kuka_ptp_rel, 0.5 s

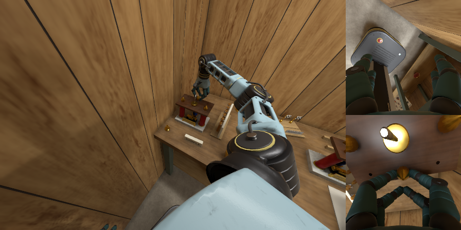R joints 52 72 -38 64 -107 99 160, 451 -594 932, 0 0 -100, 100 10 0, 18, tips 18 -17 130, 19 17 131, -19 6 127, -19 -6 127. L joints -42 12 0 132 -150 81 -40, 240 171 709, 11 -37 -92, 67 -65 34, 112, tips 19 66 131, 19 -66 131, -19 -66 131, -19 66 131. Torso joints 672. Base. Head -42 45. Camera 112 -56 1375, 53 -47 -71, -67 -74 0

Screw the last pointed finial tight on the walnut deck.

R: PTP_REL {A1 3.66, A2 -2.42, A3 -2.57, A4 -2.47, A5 -1.36, A6 0.41, A7 -38.05}
R: GRIP(30.2)
R: SET_thumb({thumb_x -0.2, thumb_y -21.8, thumb_z 6.3})
R: SET_index({index_x 0.0, index_y 30.2, index_z 10.2})
R: SET_middle({middle_x 0.0, middle_y 23.1, middle_z 7.2})
R: SET_ring({ring_x 0.0, ring_y -23.5, ring_z 7.5})
